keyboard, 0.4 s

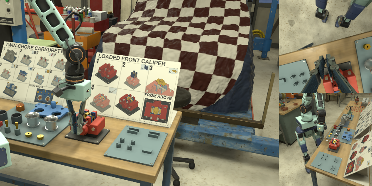R -205 531 965, 0 100 -1, -96 0 29, 9. Base. Camera 627, 2 37 93, 100 -4 0

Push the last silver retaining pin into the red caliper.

> a5 f1 w5 x9
